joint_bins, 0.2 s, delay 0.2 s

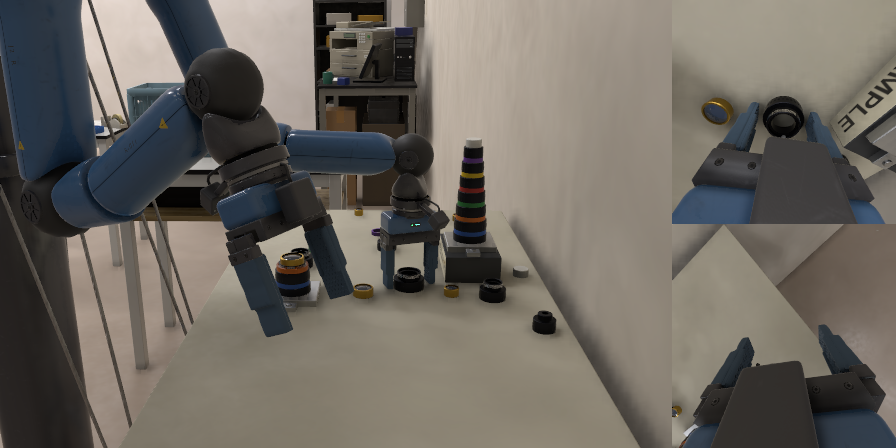R joints 30 -8 132 0 -100 0, 396 -399 207, 36 -21 -91, -50 -87 0, 94. L joints -10 14 76 0 -90 119, 514 143 18, 0 0 -100, 94 34 0, 69. Torso joints 760. Base. Camera 468 -1015 480, -7 95 -30, 100 7 -1

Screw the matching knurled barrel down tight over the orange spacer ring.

128 128 128 128 128 128 255 128 128 128 128 128 128 124 128 128 128 128
